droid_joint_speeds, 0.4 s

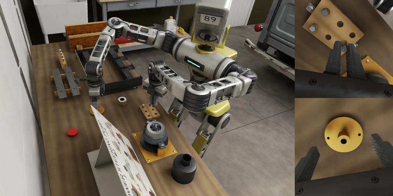R joints 109 46 -123 90 -77 71 -108, 488 -273 56, 0 0 -100, -56 -83 0, 89. L joints 97 -1 -95 109 95 -83 -57, 273 -79 85, 0 0 -100, -24 97 0, 11. Torso joints 392. Base. Camera 913 547 828, -54 -57 -63, -76 65 6

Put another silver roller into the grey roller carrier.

[-0.01, 0.00, 0.00, 0.00, -0.01, -0.01, 0.00, 0.19, 0.18, 0.66, 0.21, 0.01, 0.25, -0.26, -0.65, 0.93, 0.005, 0.000, 0.000, 0.000]
